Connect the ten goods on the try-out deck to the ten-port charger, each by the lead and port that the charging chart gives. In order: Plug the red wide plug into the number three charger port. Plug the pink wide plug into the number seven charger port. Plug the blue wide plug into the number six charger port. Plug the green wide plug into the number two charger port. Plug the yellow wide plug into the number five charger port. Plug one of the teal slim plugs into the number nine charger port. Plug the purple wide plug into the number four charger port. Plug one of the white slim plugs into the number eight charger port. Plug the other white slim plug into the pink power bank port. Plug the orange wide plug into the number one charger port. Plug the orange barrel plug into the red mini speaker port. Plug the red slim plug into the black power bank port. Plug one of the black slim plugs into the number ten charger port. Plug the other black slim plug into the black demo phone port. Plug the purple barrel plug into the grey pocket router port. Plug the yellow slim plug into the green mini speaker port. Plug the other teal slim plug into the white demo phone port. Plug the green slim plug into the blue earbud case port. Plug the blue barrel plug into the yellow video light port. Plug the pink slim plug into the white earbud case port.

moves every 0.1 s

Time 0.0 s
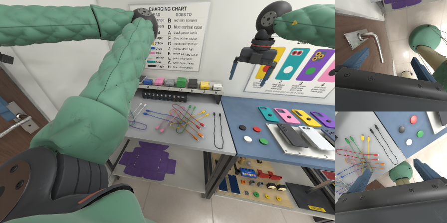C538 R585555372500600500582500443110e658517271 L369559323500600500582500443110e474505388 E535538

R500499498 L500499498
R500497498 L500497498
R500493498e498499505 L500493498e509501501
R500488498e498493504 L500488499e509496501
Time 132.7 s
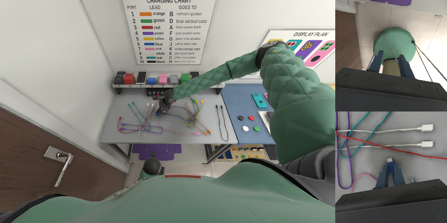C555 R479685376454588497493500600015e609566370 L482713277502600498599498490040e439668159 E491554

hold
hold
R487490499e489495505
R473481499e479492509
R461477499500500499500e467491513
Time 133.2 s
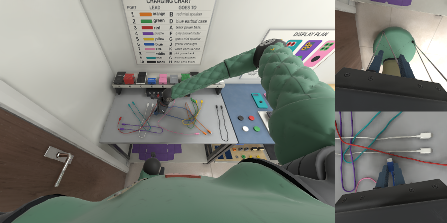C555 R474682376453588497493500600015e604565371 L481713277502600498600498490040e438668159 E491554

R456480498500500498500e463495513
R454480499501501497500e458494513
R455478500501501497500e457491512
R456477500500501496500e456488511
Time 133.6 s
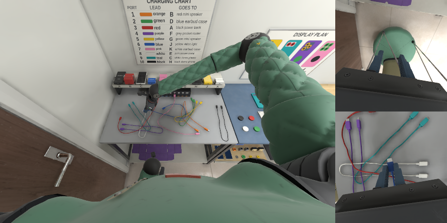C555 R456673376457590497493500600015e588561377 L482713277502600498599498490040e439668159 E491554

R457476500500501495500e456488509
R457475500501501495500e454486508 Le500502504
R457475501501501496500e455486506
R457475500500501496500e456490504
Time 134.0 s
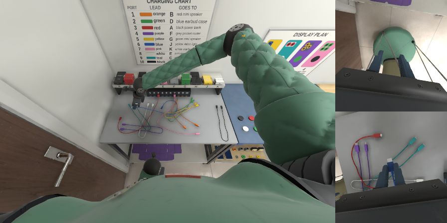C555 R438664376463593498495500600015e569555380 L482713277502600498599498490040e439668159 E491554

R459474501500501497500e458490502
R465478500501500498500 Le502503504
R473483500501500499500
R485490499
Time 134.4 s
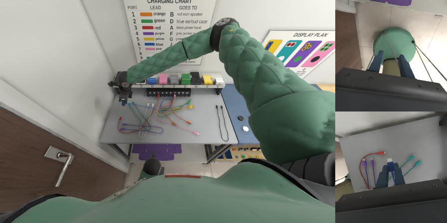C555 R423655377467594499495500600015e556551380 L482713277502600498599498490040e440668159 E491554

R495493500
hold
hold
hold
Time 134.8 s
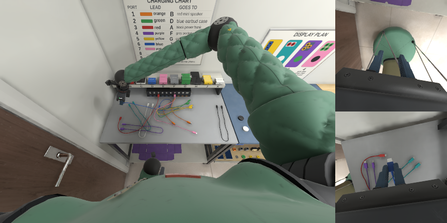C555 R421654377466594499496500600015e554550380 L482713277502600498599498490040e439668159 E491554

hold
R501499499
R502499499
hold
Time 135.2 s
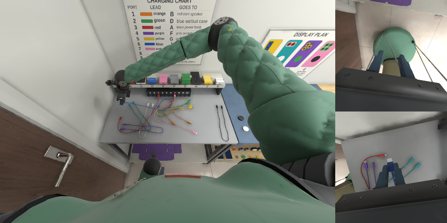C555 R421654377466594499495500600015e555550380 L482713277502600498599498490040e439668159 E491554

hold
hold
hold
hold
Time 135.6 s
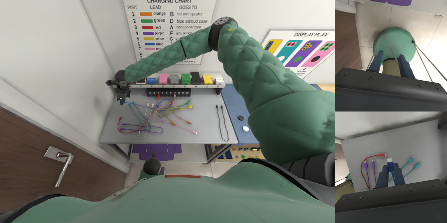C555 R422654377466594499495500600015e555550380 L482713277502600498599498490040e439668159 E491554

hold
hold
hold
hold
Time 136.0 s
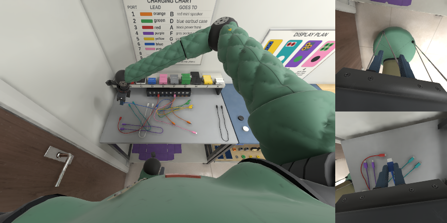C555 R422654377466594499495500600015e555550380 L482713277502600498599498490040e439668159 E491554

hold
hold
hold
hold
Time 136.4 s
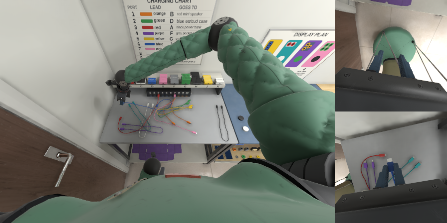C555 R422654377466594499495500600015e555550380 L482713277502600498599498490040e439668159 E491554

hold
L512483509503509496495
L525468519506518492500
L530460521508523490500
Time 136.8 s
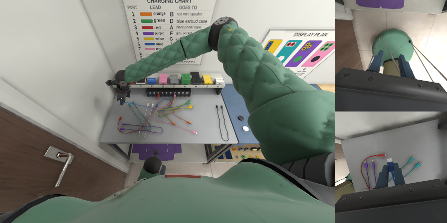C555 R422654377466594499495499600015e555550381 L487706281508600502597493478037e437670164 E491554

L531459517508526490495
L533457513508528490495
L536455511508530490496
L540455512509533490500
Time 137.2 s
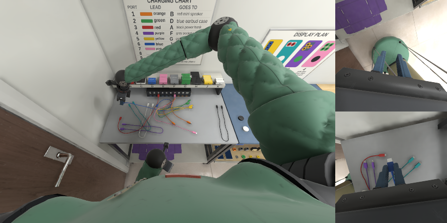C555 R422654377466594499495500600015e555550380 L501688287524597508579485440028e431676179 E491554

L544456516511533490500
L547459527511530490500
L549465538511526490500e521514572
L548473551510520492500e529510573
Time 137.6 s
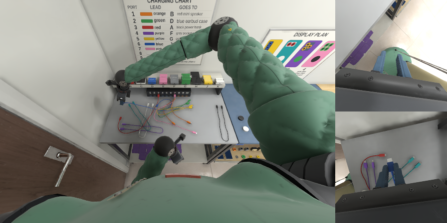C555 R422654377466594499495500600015e555550380 L520671299540591509543490410028e434683205 E491554

L544481558508512494500
L538487565506507495500
L531493569504504496500e530497565
L524499570e527494561
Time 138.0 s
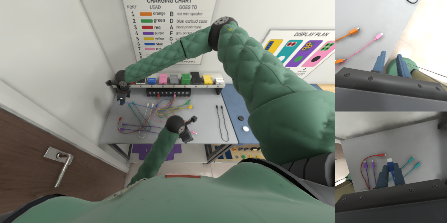C555 R421654376466594499495500600015e554550380 L535667325547587511530496405028e446684233 E491554

L518502572502501499500e523491561
L509505570501501501500e516489559
L502507569500501502500e510486559
L493507566500501504500e504484557
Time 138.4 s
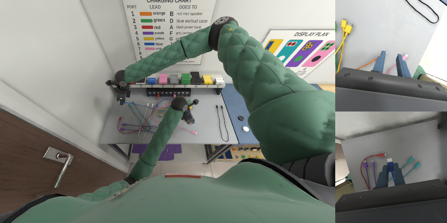C555 R421654376466594499495500600015e554550379 L540669355546588510527496404028e452680257 E491554

L486505561500500505500
L481502554500500505500
L477500548500501505500
L474496542501500505500
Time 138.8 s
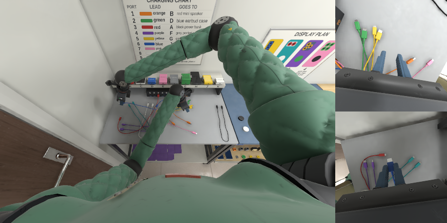C555 R422654375466594499495500600015e554550379 L533671378540591508526498403028e450673276 E491554

L474493536501500505500
L483494521e496490521
hold
hold
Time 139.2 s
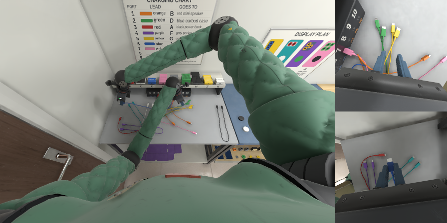C555 R422654375466594499495500600015e555550379 L526669388536593509526499403028e448669284 E491554

hold
L504510500500503505495
L509522501499506509500
L511528502498507510500
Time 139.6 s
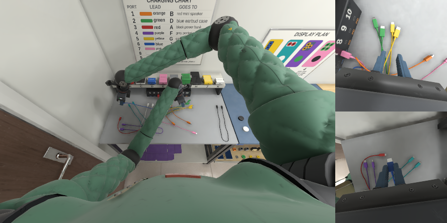C555 R422654375466594499495499600015e555550379 L528674389530595507522500402027e448668287 E491554

L509527501499507509500
L506523500500505506500
L504518499
L502509498
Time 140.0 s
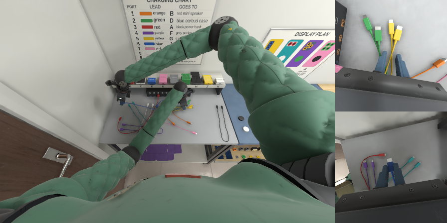C555 R422654375466594499495500600015e554550379 L531685389522598504515501401023e448667289 E491554

L500502498500500500500
R499499499 L499499499
L499499500500500500495
hold
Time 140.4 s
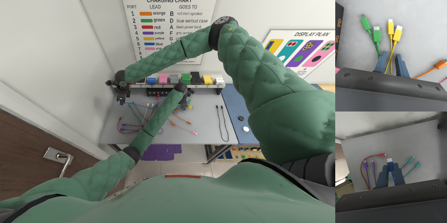C555 R422654375466594499495500600015e555550379 L532686389521598504515500401023e448667289 E491554

hold
L499498498500500500495
hold
L500498499500500500496
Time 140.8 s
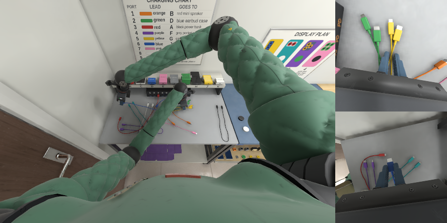C555 R422654375466594499495500600015e555550379 L531686389521598504515500401013e448667289 E491554

hold
L499498499500500500497
hold
L499499499501500500497
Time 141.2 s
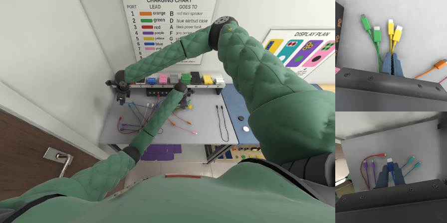C555 R422654375466594499495500600015e555550379 L531686389521598503515500401003e448667289 E491554

hold
hold
L500498499500500500505
hold
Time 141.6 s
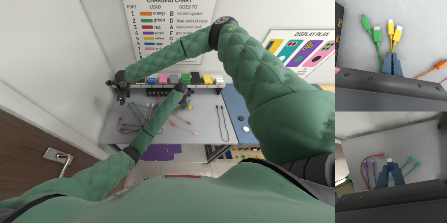C555 R422654375466594499495500600015e555550379 L532686389521598504515501401002e448667289 E491554

hold
L499499499
hold
hold
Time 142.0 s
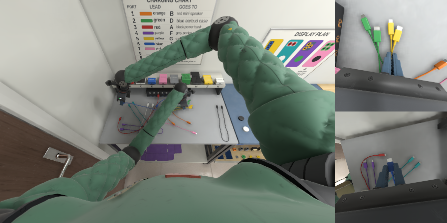C555 R422654375466594499495500600015e555550379 L532686389521598504515501401003e448667289 E491554

hold
hold
L509492497500502499500
L520486494500503499500
L527487492500504499500
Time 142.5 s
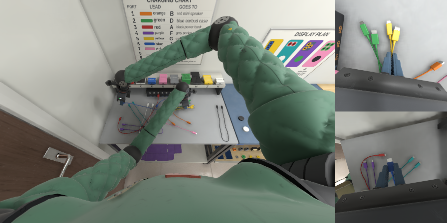C555 R422654375466594499495500600015e555550379 L536683388522597504513501401003e450666290 E491554

L528493491500504499500
L530495490500505499500
L529496490500505499500e512492511
L530497490500506498500e506489516
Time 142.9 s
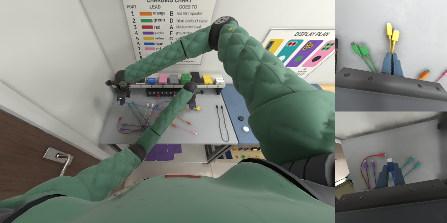C555 R421654375466594499495500600015e554550379 L548681385523597502506500400003e456664292 E491554

L529498490500506498500e508490513
L528499489500506498500e510491512
L530499489500505499500e506488518
L528499490500505499500e507488517
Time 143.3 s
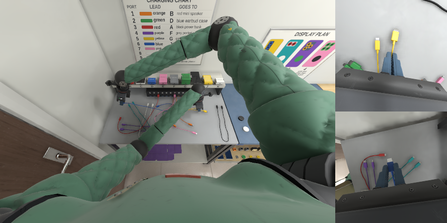C555 R421654375466594499495500600015e554550379 L561682381525597500497500400003e458660298 E491554

L528499490499504498500e508487516
L527500490499503498500e506487517
L522499491500503499500e507489514
L512499495
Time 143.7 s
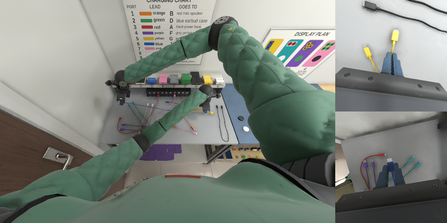C555 R421654375466594499495500600015e554550379 L572682377526597498492500400003e460656303 E491554

L504498497
hold
hold
hold
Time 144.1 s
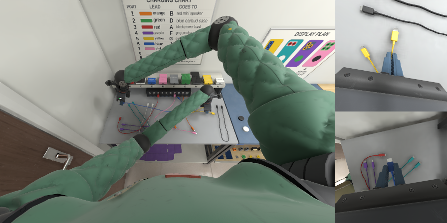C555 R421654375466594499495500600015e554550379 L573682377526596497492500400003e461656303 E491554

hold
hold
hold
hold
L499504499
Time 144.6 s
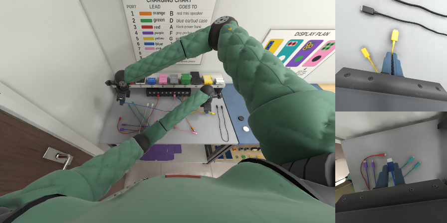C555 R421654375466594499495500600015e554550379 L573682377526596497492500400003e461656303 E491554

L499509499
L499507499
hold
hold
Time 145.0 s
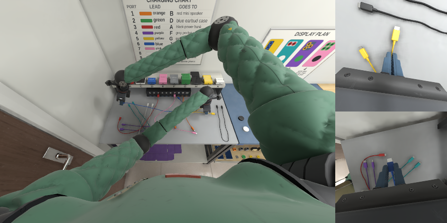C555 R421654375466594499495500600015e554550379 L573685377526596497492500400003e461656302 E491554

hold
hold
L498485499500500500523
L495472499
L483464499500498501500
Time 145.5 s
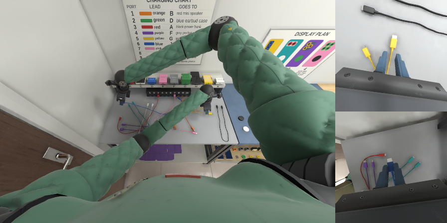C555 R421654375466594499495500600015e554550379 L572679377526596497492500400026e460655303 E491554

L470464500500497502500
L461465502500496502500
L457469503500495503500
L454475503500494503500
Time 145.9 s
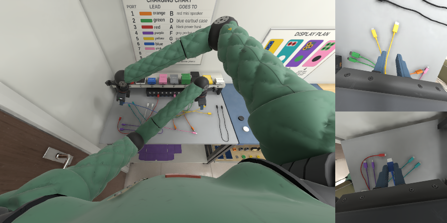C555 R421654375466594499495500600015e554550379 L557666378523597499498500400026e451655306 E491554

L453479503500494503500e458490515
L451482503500494503500e441478527
L450484505500494503500e434469532
L456488504500496503500e441468528
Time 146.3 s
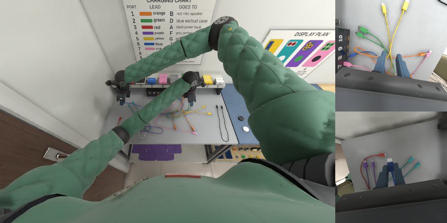C555 R421654375466594499495500600015e554550379 L538659379519598502507500400026e429649313 E491554

L466490503499497502500e457475519
L483494501e480488508
L495498499
hold
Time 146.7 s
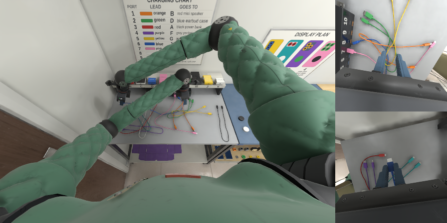C555 R422654375466594499496500600015e555550378 L529656380517598501509500400026e418643318 E491554

L500499499
L500500499500500500516
L502510499
L505522499501501500500
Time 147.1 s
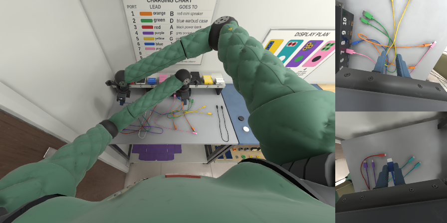C555 R422654375466594499495500600015e555550379 L529659380517599501509500400026e418643317 E491554

L506528498
L506529497500502500500
L507529498
L506529499500501500500
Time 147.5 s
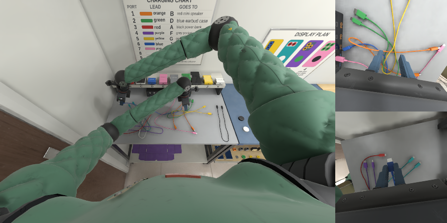C555 R422654375466594499495500600015e555550379 L532671380517599501507500400042e419646314 E491554

L505530498500501500500
L505529498501501499500
L503522499
L501515499
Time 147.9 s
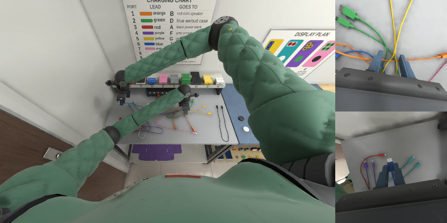C555 R422654375466594499495500600015e555550379 L534683380518598501506500400042e420650311 E491554

L501508499500500500500
hold
hold
L499499498500500500495
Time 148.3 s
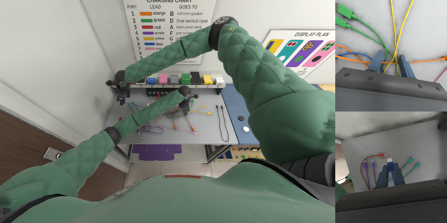C555 R422654375466594499495500600015e555550379 L534686380518598501506500400042e421650311 E491554

hold
L500498499
L500498499500500500495
hold
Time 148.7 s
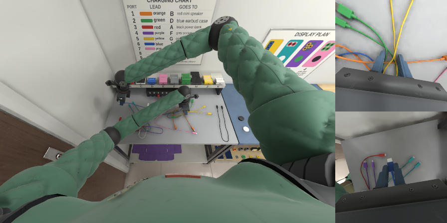C555 R422654375466594499495500600015e555550379 L534686380518598501506500400032e421650311 E491554

L500499499500500500495
hold
L500498499500500500495
hold
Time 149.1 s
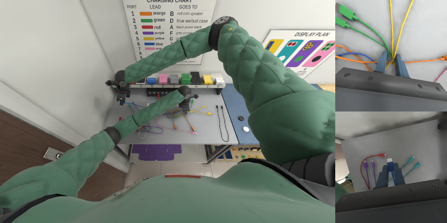C555 R422654375466594499495500600015e555550379 L534686380518598501506500400022e421650311 E491554

L500498499500500500495
hold
L499499499501500500495
hold
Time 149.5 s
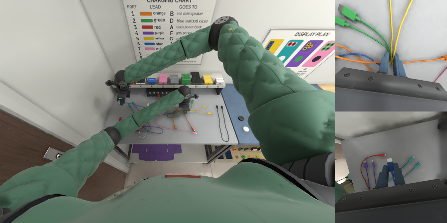C555 R422654375466594499495500600015e555550379 L534686380517598501506500400012e421650310 E491554

L500499499500500500496
hold
L500498499500500500497
hold
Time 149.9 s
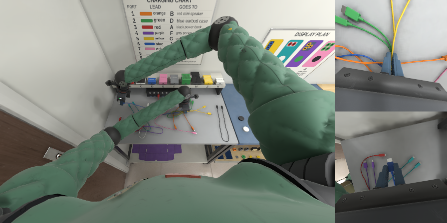C555 R422654375466594499495500600015e555550379 L534686380517598501506500400003e421650311 E491554

hold
hold
hold
R495489505e495499500
R490478511500501499500e492495500
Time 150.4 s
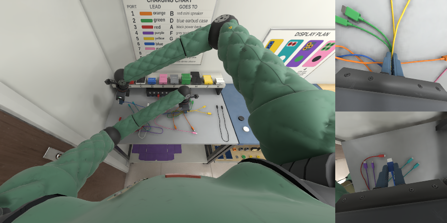C555 R420651377466594499496499600015e554548378 L534686380517598501506500400003e420650311 E491554

R487473514500502499500e490493500 Le502498501
R487474513500502499500e489493499
R489473513500502498500 Le502501502
R490470513500502498500
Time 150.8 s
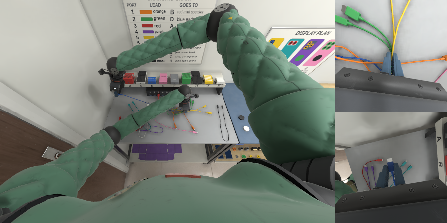C555 R416639383469595500499500600015e551542378 L534685380517598501506500400003e421651311 E491554

R491469511500502499500
R493473508500502499500
R494469508501502498500
R495468508500502498500
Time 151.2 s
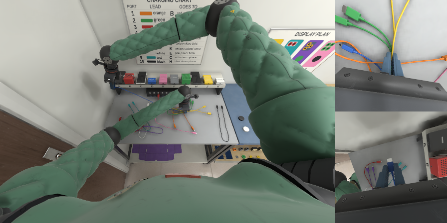C555 R413628387471596501502500600015e548536377 L534686380517598501506500400003e421650310 E491554

R496468506500502499500e494491499
R498468505500502499500e497487498
R499467504500502498500
R499468504500502498500
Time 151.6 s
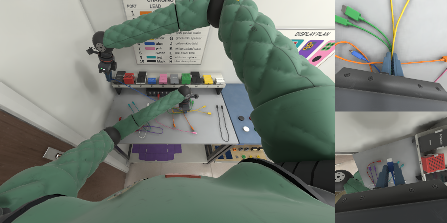C555 R412614390473596501505500600015e548528377 L534685380517598501506500400003e421650311 E491554

R499466504500502499500
R500467504500502499500
R500470503500502499500e497490498
R500472502
